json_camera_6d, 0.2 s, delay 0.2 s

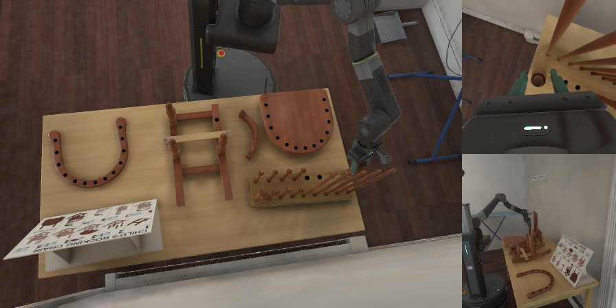R 471 44 1204, 14 59 79, -84 49 -22, 48. Base. Camera 1303, 7 -31 -95
{"arm": {"position": [0.471, 0.044, 1.204], "rotation": [0.517, 0.642, -0.566, -0.845, 0.489, -0.218], "gripper": 0.048}, "base": [0.000, 0.000, 0.000]}

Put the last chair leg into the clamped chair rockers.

{"arm": {"position": [0.470, 0.044, 1.204], "rotation": [0.517, 0.643, -0.565, -0.845, 0.489, -0.218], "gripper": 0.000}, "base": [0.000, 0.000, 0.000]}
